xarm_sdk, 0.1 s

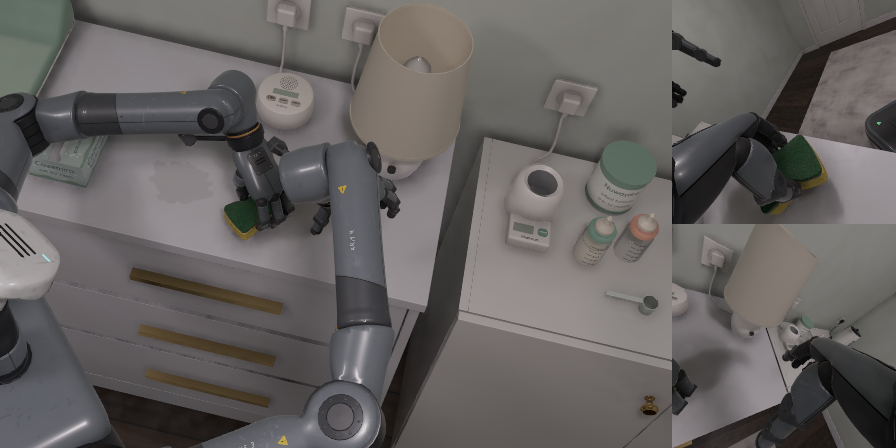R 605 35 207, 0 0 -100, 100 0 0, 96, tips 17 -13 122, 29 106 124, 6 107 125, -18 107 121. L 531 189 59, 0 0 -100, -10 100 0, 42, tips 16 -16 124, 26 -74 125, 6 -74 125, -15 -76 121. Camera 36 -552 1410, 37 40 -84, 83 -54 11
right.set_servo_cartesian([605.3, 35.3, 206.7, -180.0, 0.0, 90.1])
right.set_gripper_position(850)
right.move_thumb(16.8, -12.7, 121.9)
right.move_index(29.1, 105.9, 123.5)
right.move_middle(5.6, 107.0, 124.6)
right.move_ring(-18.0, 106.8, 121.1)
left.set_servo_cartesian([531.2, 189.1, 59.4, -180.0, -0.2, -174.4])
left.set_gripper_position(369)
left.move_thumb(16.5, -15.6, 124.1)
left.move_index(26.0, -73.7, 125.1)
left.move_middle(5.6, -73.8, 124.9)
left.move_ring(-15.1, -75.7, 121.4)

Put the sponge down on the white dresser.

right.set_servo_cartesian([604.9, 35.0, 206.9, -180.0, 0.0, 90.1])
left.set_servo_cartesian([562.4, 161.2, 44.4, -179.8, 0.2, -174.3])
left.set_gripper_position(241)
left.move_thumb(16.5, -24.1, 123.8)
left.move_index(25.9, -70.4, 124.6)
left.move_middle(5.6, -72.0, 124.5)
left.move_ring(-15.1, -73.5, 120.8)
